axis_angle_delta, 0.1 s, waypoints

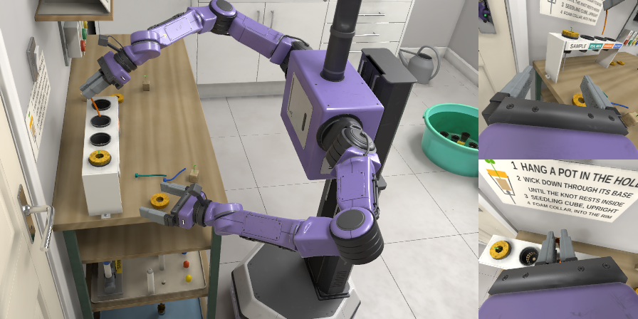R 727 -87 263, 80 19 -57, 34 -93 17, 13. L 555 202 108, 84 -53 -11, -53 -85 0, 94. Base. Camera 556 1084 961, -18 -76 -63, -98 17 8

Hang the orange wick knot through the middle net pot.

right position: 0.0 0.2 -1.6; rotation: -0.05 0.99 -0.13 0.5; gripper: 1.2
left position: 0.0 0.0 0.0; rotation: -0.63 0.04 -0.77 0.3
base: 0.0 0.0 0.0
